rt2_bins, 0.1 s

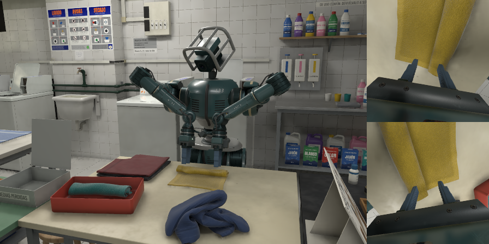R 361 -49 890, 27 0 -96, 96 -1 27, 51. L 357 101 887, 28 0 -96, -96 0 -28, 50. Base. Camera 1731 385 1397, -93 -30 -22, -30 95 -2

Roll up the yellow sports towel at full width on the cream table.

0 121 129 128 129 122 126 138 122 128 128 128 122 128 139 128 128 128
